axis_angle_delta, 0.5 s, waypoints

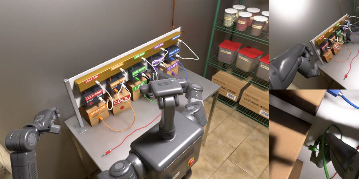R 554 -353 42, 24 81 -54, -8 -54 -84, 4, tips 17 33 106, 19 59 109, 7 45 62, -11 43 56, -22 42 50. L 337 309 457, 21 -42 -88, -78 47 -41, 18, tips 17 -24 106, 17 -70 108, 6 -44 74, -10 -40 66, -21 -39 60. Base. Camera -333 405 1103, 61 -47 -64, -65 -76 -6

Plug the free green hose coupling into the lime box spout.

right position: 1.5 0.2 0.5; rotation: -0.27 -0.84 -0.47 0.9; gripper: 0.0; thumb: 0.3 1.6 -0.9; index: 0.3 -1.8 -1.1; middle: 0.0 0.0 0.1; ring: 0.0 0.0 0.0; little: 0.0 0.0 0.1
left position: -0.1 0.0 0.0; gripper: 1.8; thumb: 0.0 0.0 0.0; index: 0.0 0.0 0.0; middle: 0.0 0.0 0.0; ring: 0.0 0.0 0.0; little: 0.0 0.0 0.0
